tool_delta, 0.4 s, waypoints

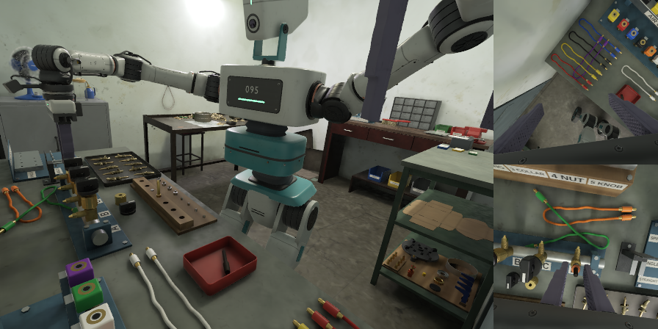R -468 249 658, 0 100 0, -66 0 75, 30. L 207 20 278, 0 100 0, -100 0 0, 128. Base. Camera 1195, 2 32 95, 100 -8 0

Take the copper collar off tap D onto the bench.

R500500494500501500470 L499500500500500500500
